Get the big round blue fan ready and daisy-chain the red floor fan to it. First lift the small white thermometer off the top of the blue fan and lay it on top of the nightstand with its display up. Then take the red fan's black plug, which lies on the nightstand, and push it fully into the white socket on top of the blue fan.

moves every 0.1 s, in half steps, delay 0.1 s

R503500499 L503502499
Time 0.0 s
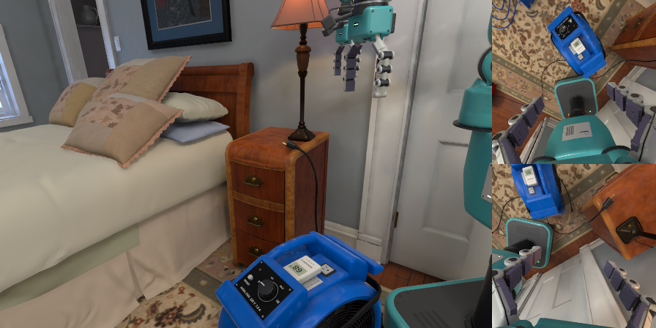C519 R585513509500600500488500599116e667419451 L562516407500600500488500599116e656423370

R503506499 L503506499
R503520499e500518500 L503520499e500518500
R503538499e500536500 L503538499e500536500
R501552498e500550500 L503552499e500550500
R501552498e503554499 L501552498e500554500
R503540499e503546499 L503542499e503546499
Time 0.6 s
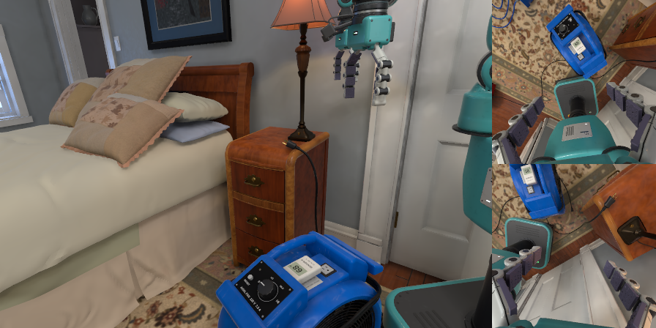C519 R585518509500600500488500599116e667423451 L562521407500600500488500599116e656427370

R503524499
hold
hold
hold
R495512488500498500500 L504502482
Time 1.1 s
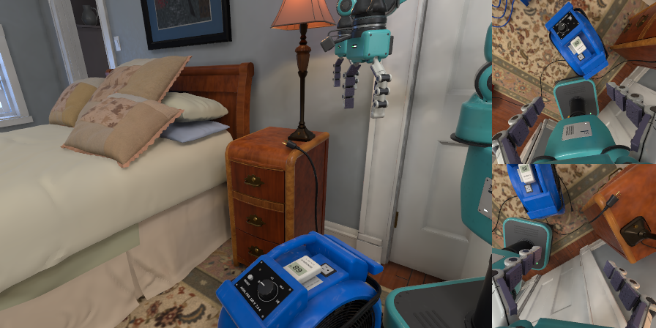C519 R585524509500600500488500599116e667429451 L562526407500600500488500599116e656433370

R489524475500496500495 L506502462
R477544453501494498500 L511502428
R467564433501490498492 L514502397
R457578419501488496500 L517502377
R453586411501486496496 L518502373
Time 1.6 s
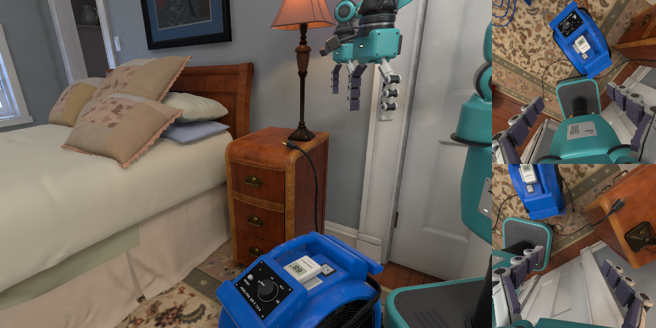C519 R581530503501600500485500599108e665429452 L563526398500600500488500599116e659432367

R451588411501486496500 L515502396
R452590409501486498496 L513502422
R452590409499486497500 L508502456
R450590408499486497497
R450590408499486497500
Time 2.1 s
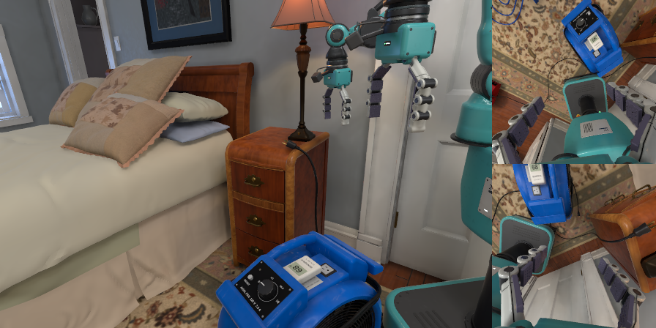C519 R571548484504600502475499597100e651431455 L566526378500600501488499599116e665430363

R450590408499486497496
R452590409499486497500 L503500499
R452590409499486496496
R452590409499486496500
R452590409499486496497
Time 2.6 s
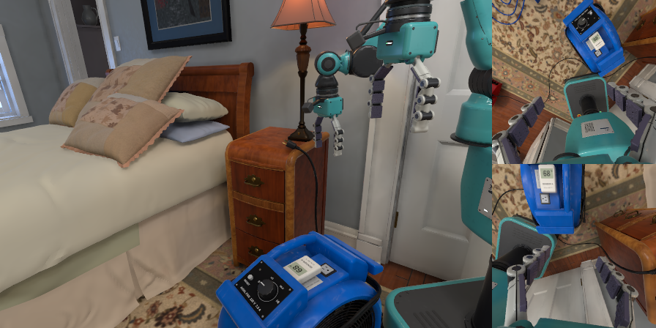C519 R560567466506600503465500594089e630438454 L566526377500600500488500599116e665430363

R452590409499486497500
R452592409501486498497
R451592411501488498500
R451592411501488498500
R451592411501488496500
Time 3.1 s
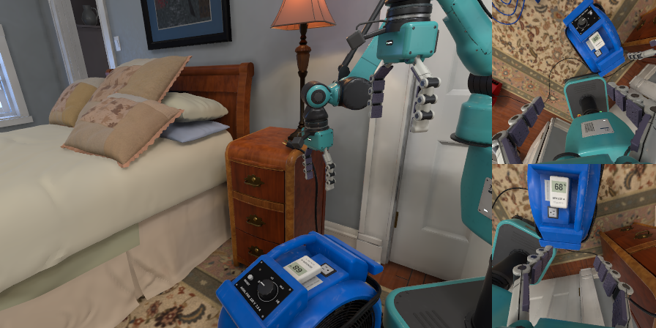C519 R550585447509600504456500590083e610452447 L566526377500600500488500599116e665430363

R452594413501490496497
R452596413501490498500
R454596416501492498500
R455596418501492498500
R458590423501494498500
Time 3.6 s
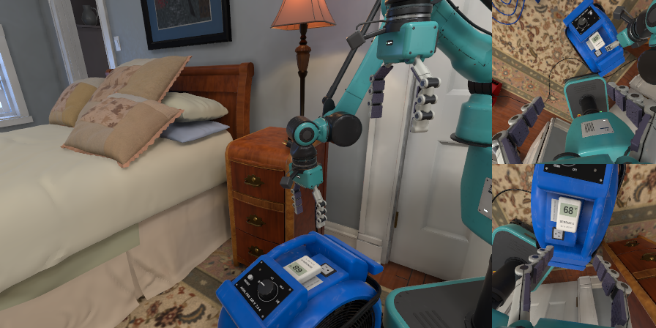C519 R539605429511599506449500586080e596471436 L566526377500600500488500599116e665430363

R468574437
R477554455500498500500
R487530475
hold
hold
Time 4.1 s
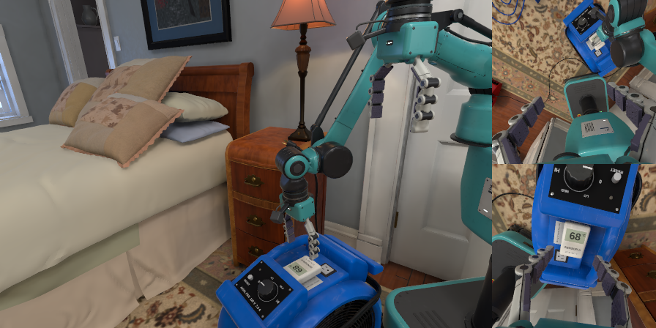C519 R533619417512599508447500585080e590486428 L566526377500600500488500599116e665430363

hold
R502502501
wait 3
R502502501 L503502499
hold
hold
R502512501 L502502501
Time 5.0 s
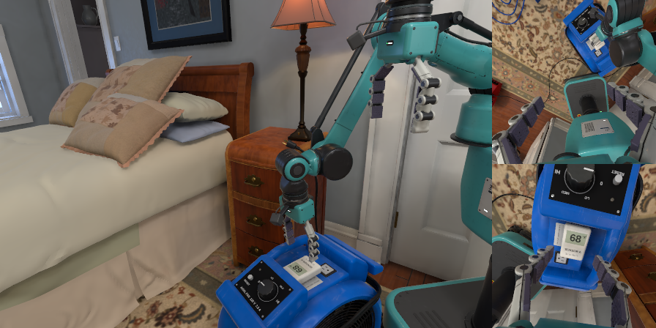C519 R533620417512599507447500585080e589487428 L566526377500600500488500599116e665430363

R502524501
R502544501
R502558501 L502502501
R504568501
R504568501
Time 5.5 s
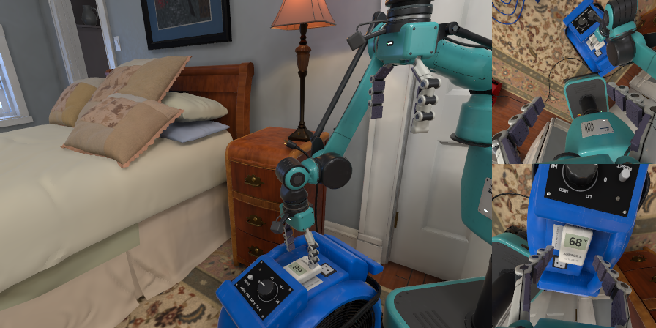C519 R533627417512599507447500585080e588492428 L566526377500600500488500599116e665430363

R504560501
R502546501
R502528501
hold
hold
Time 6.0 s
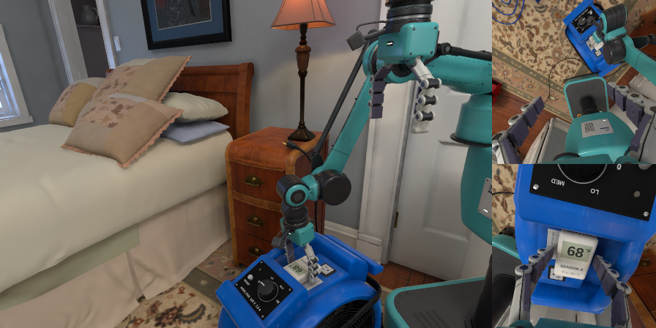C519 R533637417512599507447500585080e585501427 L566526377500600500488500599116e665430363

hold
R501502498500500500474
hold
hold
hold
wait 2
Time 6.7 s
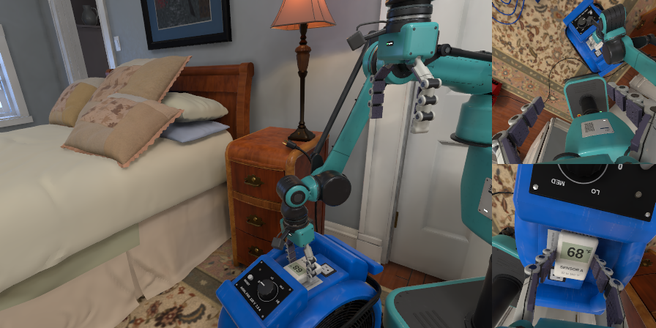C519 R533637417512599507447500585065e585502427 L566526377500600500488500599116e665430363

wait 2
R502484501
R501462503
R501424504
R499394510
R495374523500504500500
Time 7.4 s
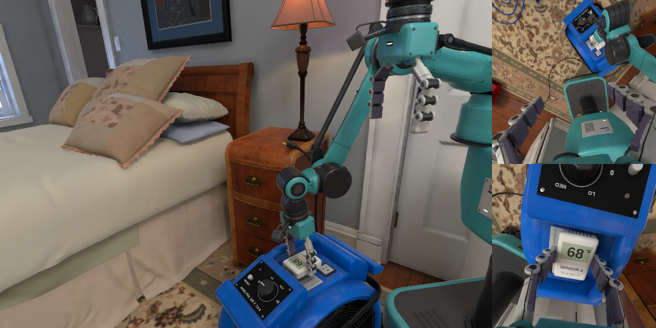C519 R533630417512599507447500585065e586497428 L566526377500600500488500599116e665430363

R489370541500506500500
R482378563500510500500
R477390585500512500500
R472402600500516500500
R469410610500518500500
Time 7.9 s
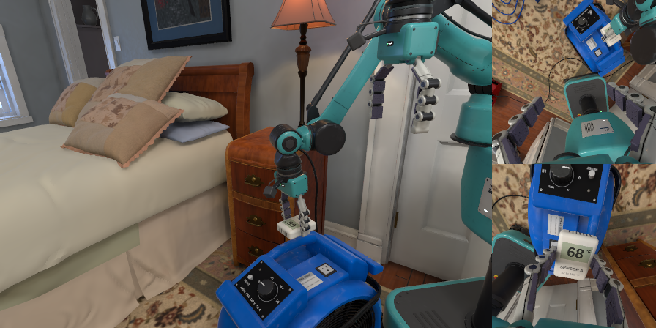C519 R530605428512599506452500588065e593477435 L566526377500600500488500599116e665430363

R468414612502518501500
R467416613502518501500
R467416613502516501500
R469416614502516501500
R471420617502518501500
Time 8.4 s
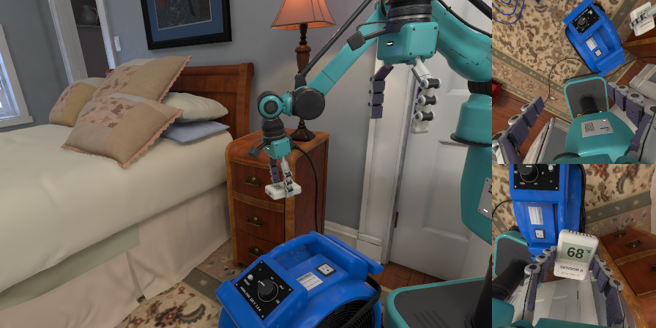C519 R523588449513599505462501593065e597467447 L566526377500600500488500599116e665430363

R474424620501518503500
R476430625501518503500
R481436629499518502500
R487444632500518500500
R490452635500518500500
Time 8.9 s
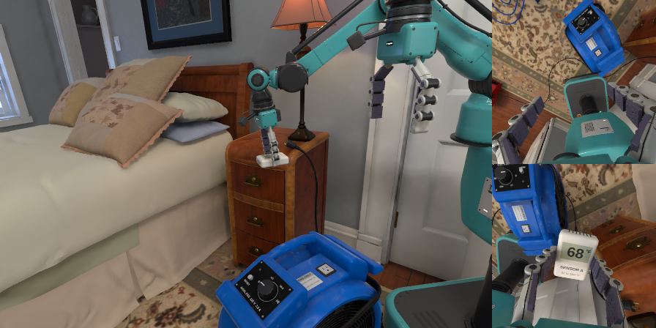C519 R517573474513599503475500597065e601463459 L566526377500600500488500599116e665430363

R495462637502518501500
R499470639501518503500
R507478641501516503500
R510484644501516503500
R514492643502516501500
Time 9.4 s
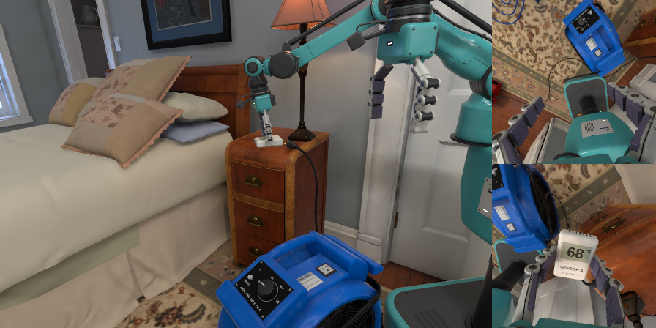C519 R516564506513599501488501599065e602466471 L566526378500600500488500599116e665430363

R516500644502516501500
R521504643502516501500
R521506641501516503500
R521506641501516503500
R521508641499516502500
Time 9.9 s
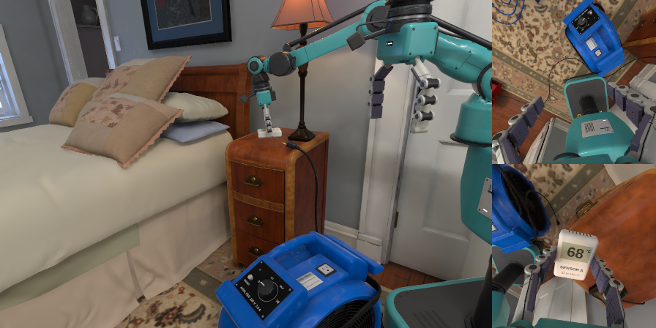C519 R520564536513599499500501600065e602474485 L566526378500600500488500599116e665430363

R521516635499514502500
R519526622501514503500
R515546589
R510562554502506501500
R505562525
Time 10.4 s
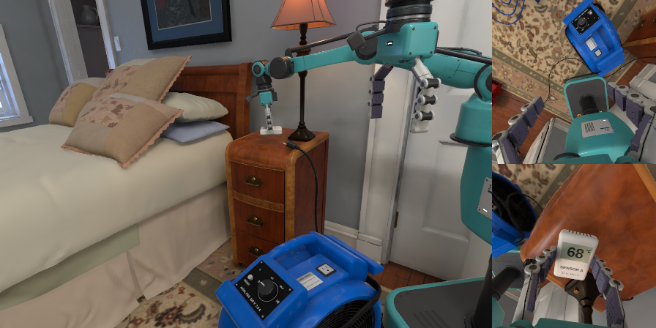C519 R523570561512599497509502600065e601493499 L566526378500600500488500599116e665430363

R504552508
R504536501
R503524499
R501514498
hold
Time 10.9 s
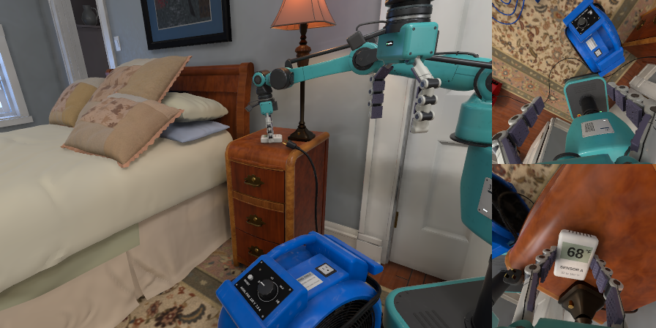C519 R523579563512599498510501599065e600500501 L566526378500600500488500599116e665430363

hold
hold
R503502499500500500517
hold
hold
hold
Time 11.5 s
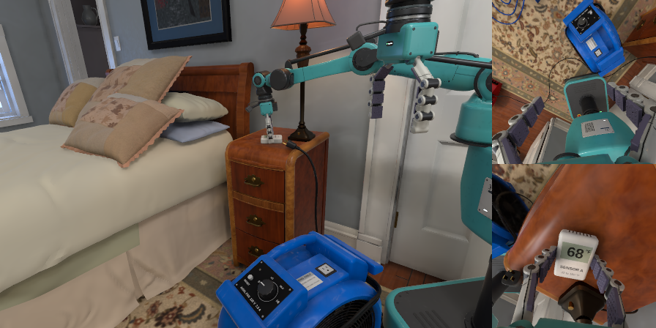C519 R523579563512599498510501599074e600501501 L566526378500600500488500599116e665430363

hold
hold
R501490498
R501474498
R506456487501502504494
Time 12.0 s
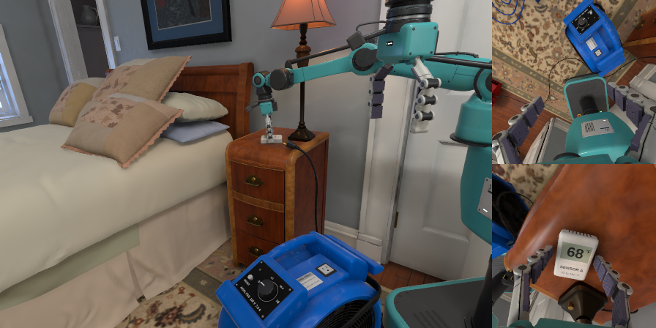C519 R523579563512599498510501599082e600501501 L566526378500600500488500599116e665430363

R516442470501504509500
R527436450503506516485
R541446425505508523500
R553460402505512529490
R562472386506514533500
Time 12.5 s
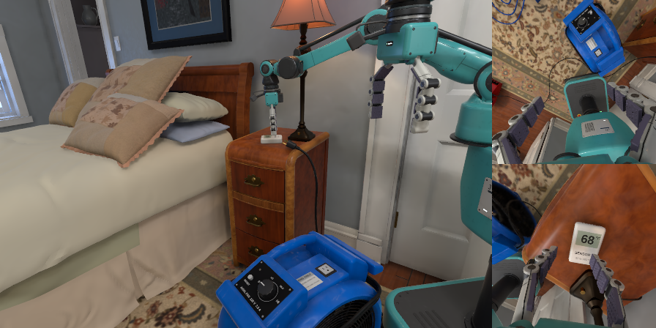C519 R527568555502600500514500599064e606478496 L566526377500600500488500599116e665430363

R565476382505514535496
R556480398505512531500
R544486424503510522500
R525492456500506513500
hold
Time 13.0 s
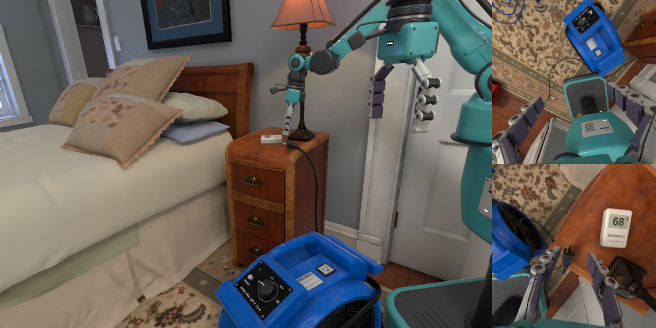C519 R538564535481598505523499597055e622450482 L566526377500600500488500599116e665430363

hold
R503500499500500500500
R503500499
hold
R501506498500500500497
R501520498
R501538498
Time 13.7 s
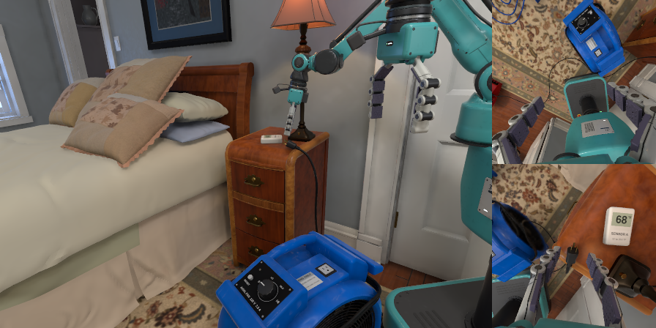C519 R539563533480598505523500597055e624449480 L566526378500600500488500599116e665430363

R503554499500500500494
R503562499500500500494
R503558499
R501546498
hold
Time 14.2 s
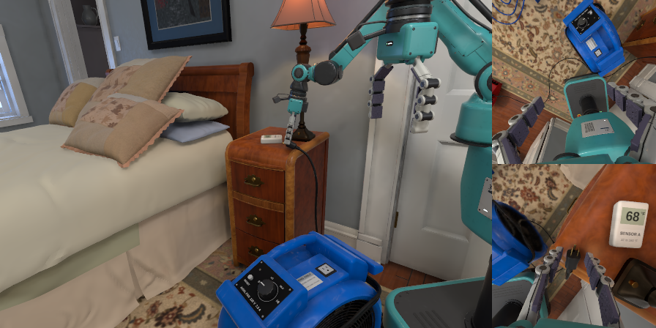C519 R539574533480598505523500597046e620453483 L566526378500600500488500599116e665430363

R501512498
hold
hold
R503500499500498500469
hold
hold
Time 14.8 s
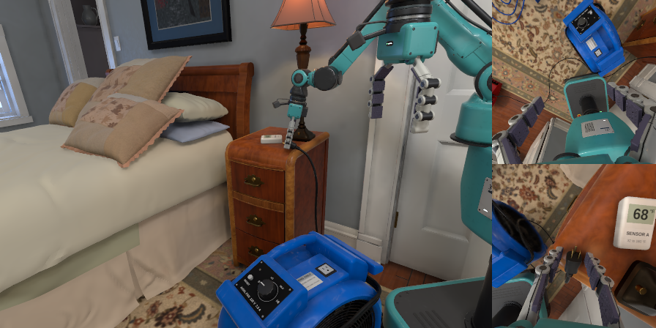C519 R539577533480598505523500597046e618455484 L566526378500600500488500599116e665430363

hold
hold
hold
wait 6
R503482497 L503502509506500502500
R503464497500502500500 L503502524512500502494
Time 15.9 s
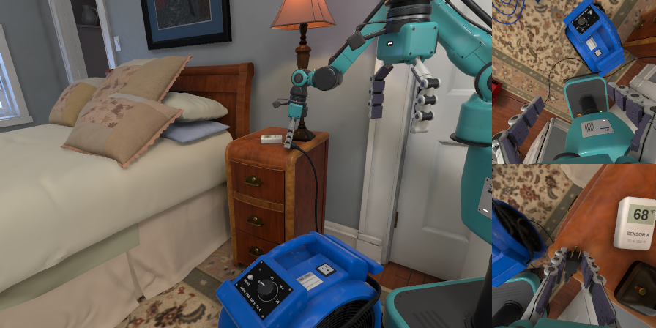C519 R539577533480598504522500597027e618455484 L566526378500600500488500599116e665430363

R509432492501512498500 L503502549524498504500
R515410486501524498500 L502504570535498503490
R521406480499534496500 L501504587544496506500
R526414477499542496500 L503504595549496505495
R529430476499546496500 L501502599551496506500
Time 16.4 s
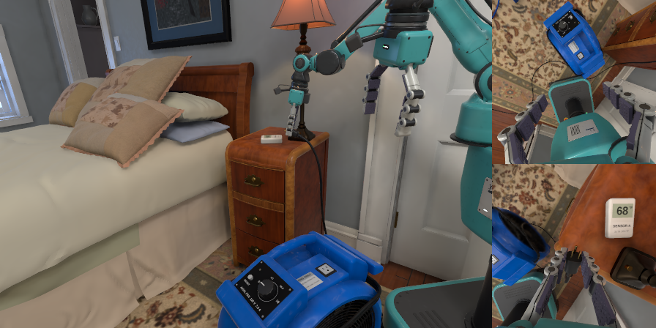C519 R541562531482598507536500593027e625448479 L566527390498598520486480597104e666430363

R529440476499546496500 L501502599551498506496
R529446476497546495500 L501502599551498506500
R530448474497548495500 L503502600551498506495
R530450474497548495500 L503502600551496506500
R530450474497548495500 L503500600551496506496
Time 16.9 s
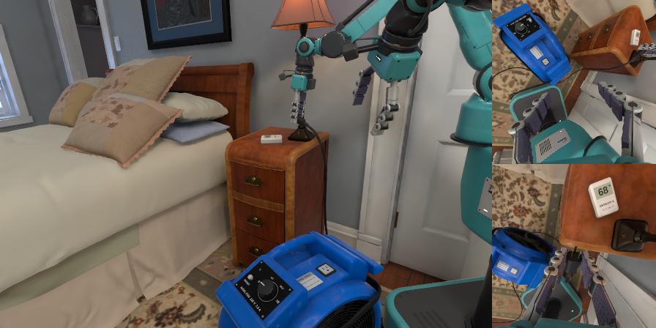C519 R547550526488599511565499576027e632441472 L566528411494585552486448584092e664431363

R530450474497548495500 L504500598551496506500
R530450474497548495500 L502500597551496506495
R530450474497548495500 L502500597551498506500
R530450474497546495500 L502500597551498506496
R530450474497546495500 L502502597551498506500
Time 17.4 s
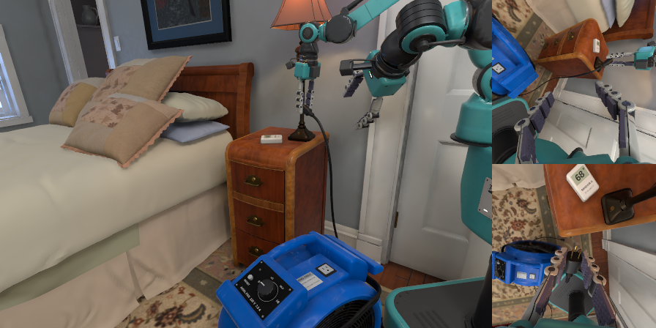C519 R553539521496599512587498550027e639436466 L567528432489562578487421560081e657432365

R530450474498548493500 L502502597549496505495
R530448474498548493500 L503500595549496503500
R530450474497548495500 L503500595549496503496
R530450474497548495500 L503500595551498506500
R530450474497548495500 L504500598551498506496
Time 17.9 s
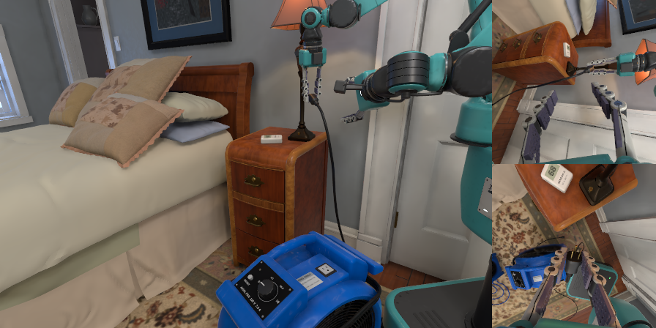C519 R558529516503599511598495518027e644434462 L567528452485531594488405530071e643438371

R530450474497546495500 L503500595551498506500
R527452475497544495500 L503502595549496505495
R524462478497536497500 L503502594549496505500
R518472485499526497500 L505502594549496505496
R511484491 L504502592547498505500
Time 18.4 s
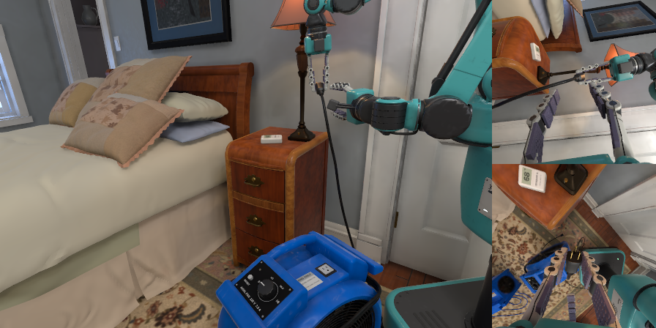C519 R563519511509599508599492488027e649432459 L567527473483496598492400494059e626452385

L504502585545498504500
R503498497498504499500 L503502568537498503500
L505502550528498503500
L505498531516498503497
L506494521510500501500
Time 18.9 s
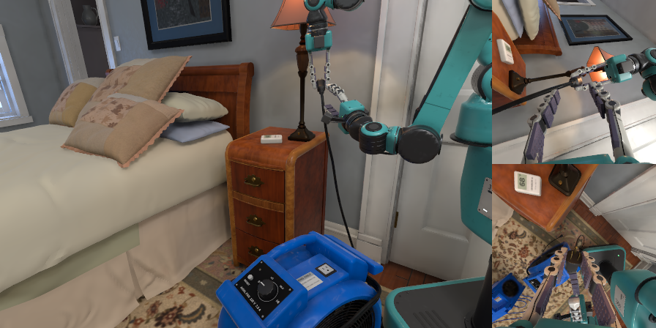C519 R564517512511599508598491482027e650432459 L567528487481471594495405469060e619469400

L505492512
hold
R502510488 L505492510508504502507
hold
hold
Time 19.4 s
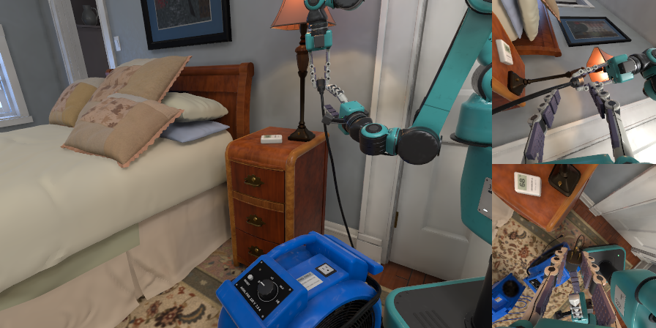C519 R564517512511599508598491482027e650432459 L567529488480470593495405469059e619470402

hold
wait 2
L505490512513504500500
L505492518518504495505
L506494527530504491500
L507496538540506488490
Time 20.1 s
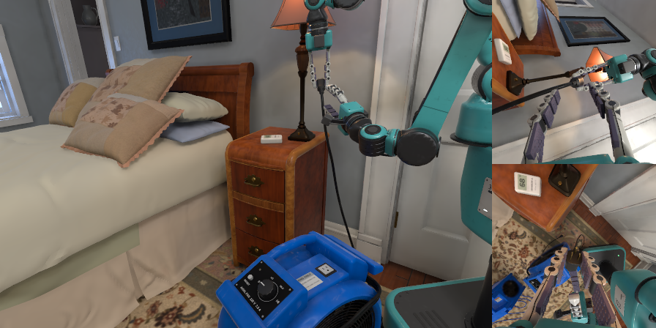C519 R564517512511599509598491482027e650432459 L567529488480469593494406467060e618471403

L505500542543504484497
L503506535543504484500
L505506525536504486500
L503506516526502490500
L504504508
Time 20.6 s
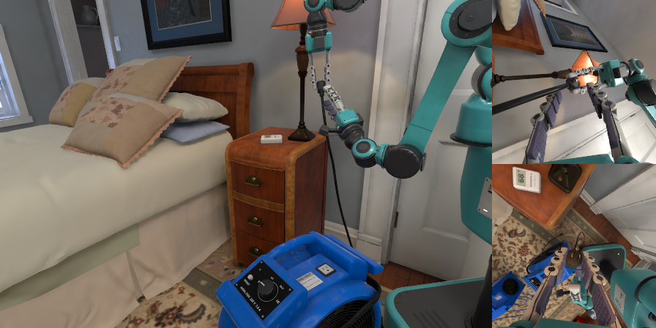C519 R564518510511599507598491483027e650432459 L568529496479447582483419444053e617485413

hold
hold
L503500499
hold
hold
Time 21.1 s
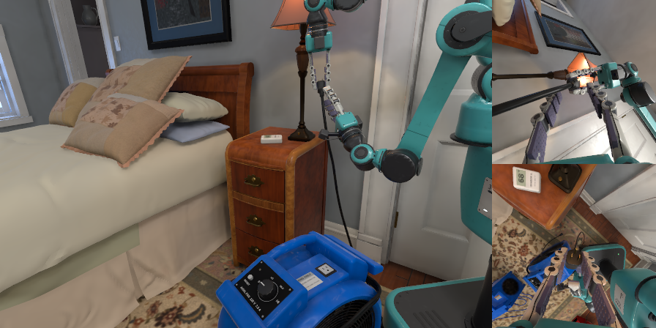C519 R564518510511599507598491483027e650432459 L568530497477443579481423439053e618488415

hold
hold
L503498497
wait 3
L501500504506498500500
L499500510513496500497
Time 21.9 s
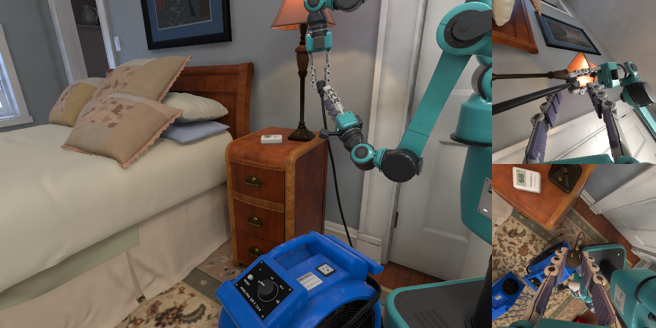C519 R564518510511599507598491483027e650432459 L568529497477443579481423439053e618488415

L496494526521494500500
L492486537523492501495
L489478541518494502500
L491476535
L493480521
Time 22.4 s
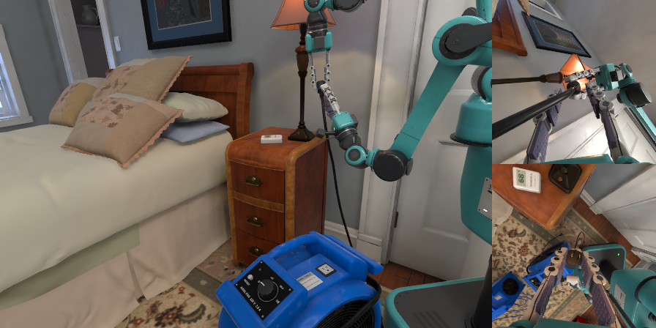C519 R564518510511599507598491483027e650432459 L566527503475433570484432429048e620493420

hold
hold
hold
L503500499500500500467
hold
hold
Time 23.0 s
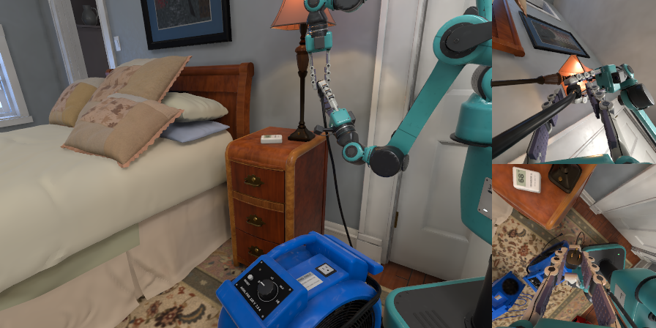C519 R564518510511599507598491483027e650432459 L565525505475432569484432428048e621493421

hold
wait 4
R503500499500500500533
hold
hold
hold
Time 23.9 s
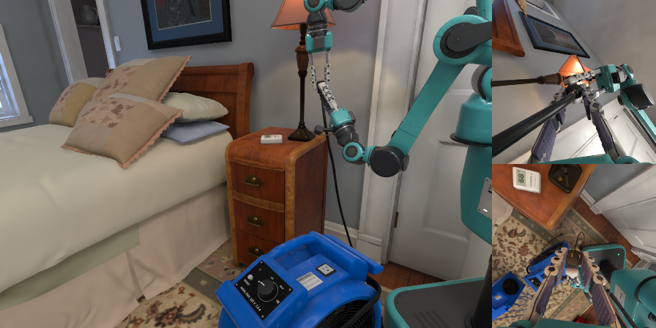C519 R564518510511599507598491483029e650432459 L565525505474433569484432428027e621493421

hold
hold
R501492496 L503500499498500499500
R499480496 L503504499492500498500
R497454495 L502510501482498496500
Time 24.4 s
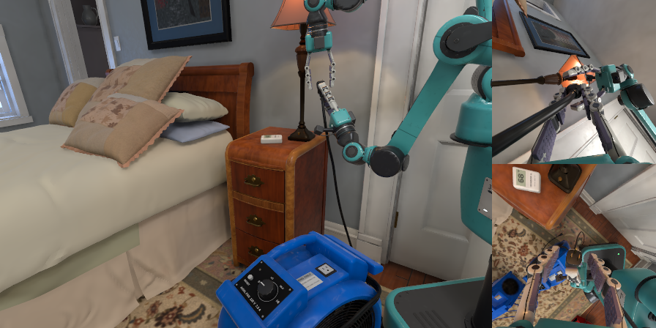C519 R564518510511599507598491483060e650432459 L565525505474433569484432428027e621493421

R496422494 L502516501468498494500
R496398494 L502520501458496493500
R498384493 L502522501452496491500
R501394496 L501526496451494490500
R503416497 L501530490451494490500
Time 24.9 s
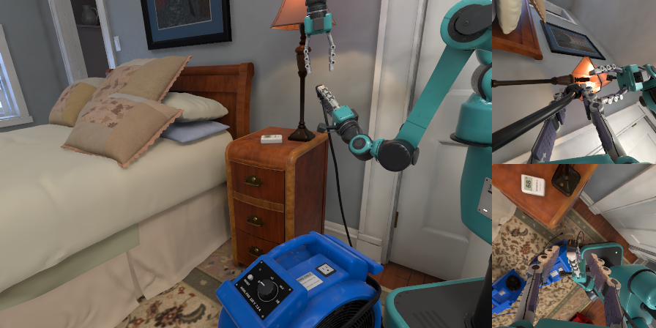C519 R563502510511599507598490483060e652431458 L565528506470450581482419444027e622484417

R503446499 L503534478451494490500
L505538464451496490500
L508542448451496490500
L509546434449496490500
L510548425449494490500
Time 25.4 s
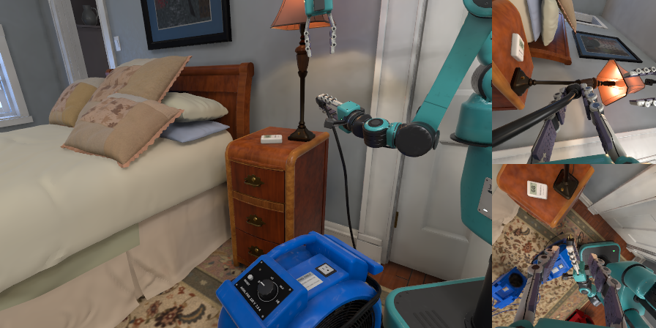C519 R563491510511599507598491483060e652431457 L566535501465482592478406474027e625469410

L511550421449494490500
L511550420449494490500
L511552421449496490500
L511552421449494490500
L511552421449494490500
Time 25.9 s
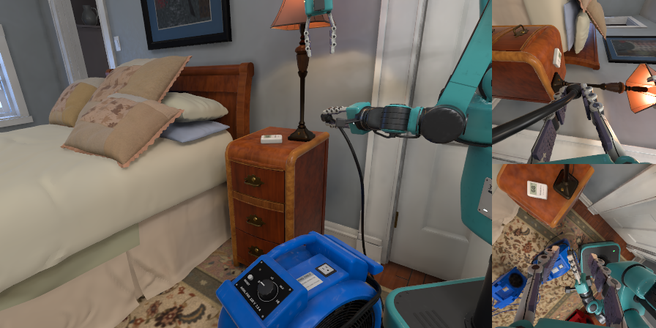C519 R563491510511599507598491483060e652431457 L568545485461517591472404506027e630456399

L511552420447494489500
L509552419447494489500
L508554418447494489500
L506556418449494490500
L504558417449496490500
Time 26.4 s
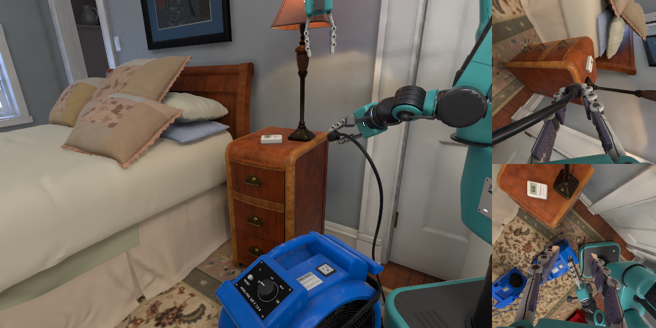C519 R563491509511599507598491483060e652431457 L570556469460550577464415538027e636447391

L501560418449496490500
L499564420449496490500
L494568420448494492500
L489572423446494491500
L485576422447494489500
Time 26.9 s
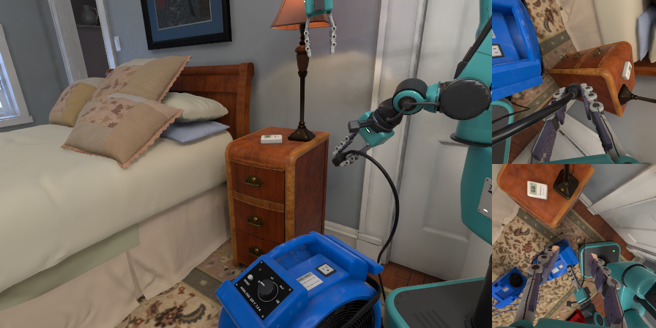C519 R563491510511599507598491483060e652431457 L569569453462576553458435563027e638445389

L480582424447496489500
L474588424449496490500
L465598426449496490500
L457608425449496490500
L450614427449496488500
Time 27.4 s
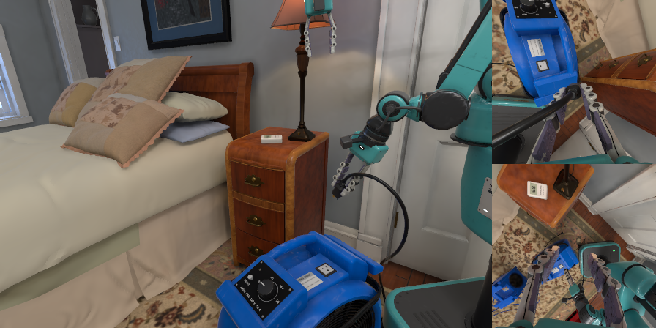C519 R563491510511599507598491483060e652431457 L564586437466592521451464579027e631452393

L449616431451496488500
L453616438455496490500
L463614452465498493500
L477602467475498494500
L489584482
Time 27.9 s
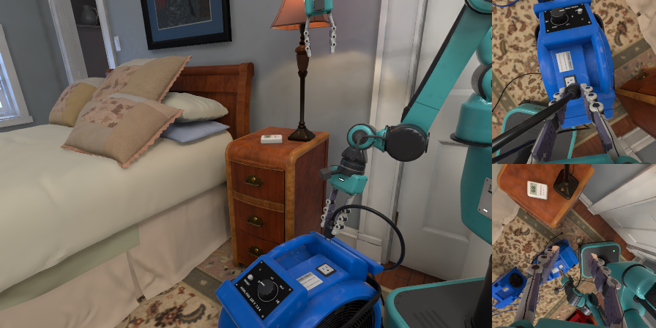C519 R563491510511599507598491483060e652431457 L554609423472596490447493584027e617472401

L497558491492500498500
L501532498
hold
L502504501
hold
